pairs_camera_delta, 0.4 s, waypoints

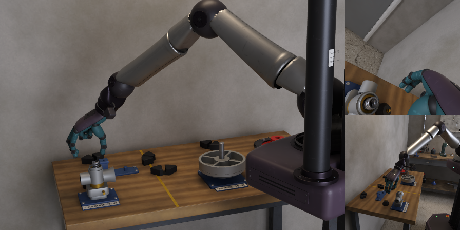R -249 108 1728, 5 88 47, -100 5 1, 65, tips 15 9 124, 24 90 126, 6 89 125, -10 40 65, -21 39 59. Camera 1563, -4 -95 -30

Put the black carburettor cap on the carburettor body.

position x=-13 y=+60 z=+63 rotation rx=-9.9 ry=+17.1 rz=+8.0 grip=+3 thumb thumb_x=+0 thumb_y=-4 thumb_z=+0 index index_x=+0 index_y=-1 index_z=+0 middle middle_x=+0 middle_y=+0 middle_z=+0 ring ring_x=+0 ring_y=+0 ring_z=+0 little little_x=+0 little_y=+0 little_z=+1
